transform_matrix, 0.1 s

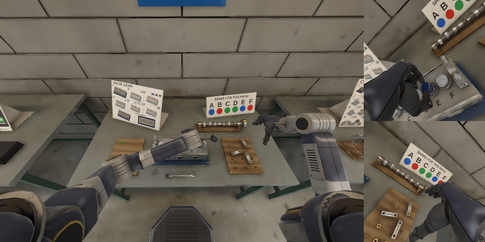R 467 -391 247, 0 0 -100, 100 0 0, 96, tips 15 -12 123, 21 106 124, 4 106 125, -13 107 122, -28 104 102. L 484 -54 123, 0 0 -100, -100 -1 0, 10, tips 18 -29 107, 18 -64 108, 6 -45 65, -10 -42 58, -22 -41 52. Base. Head 0 49. Camera 112 -2 741, 66 0 -75, 0 -100 0
right matrix: -0.001 1.000 0.004 0.467 1.000 0.001 0.001 -0.391 0.001 0.004 -1.000 0.247; gripper: 0.096; thumb: 0.015 -0.012 0.123; index: 0.021 0.106 0.124; middle: 0.004 0.106 0.125; ring: -0.013 0.107 0.122; little: -0.028 0.104 0.102
left matrix: 0.013 -1.000 0.000 0.484 -1.000 -0.013 0.000 -0.054 0.000 0.000 -1.000 0.123; gripper: 0.010; thumb: 0.018 -0.029 0.107; index: 0.018 -0.064 0.108; middle: 0.006 -0.045 0.065; ring: -0.010 -0.042 0.058; little: -0.022 -0.041 0.052
base: 0.000 0.000 0.000
head: 0.001 0.851

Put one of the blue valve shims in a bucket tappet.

right matrix: -0.001 1.000 0.004 0.467 1.000 0.001 0.000 -0.391 0.000 0.004 -1.000 0.247
left matrix: 0.013 -1.000 0.004 0.485 -1.000 -0.013 -0.009 -0.054 0.009 -0.004 -1.000 0.121; gripper: 0.000; thumb: 0.018 -0.032 0.105; index: 0.018 -0.059 0.106; ring: -0.011 -0.042 0.057; little: -0.021 -0.040 0.053
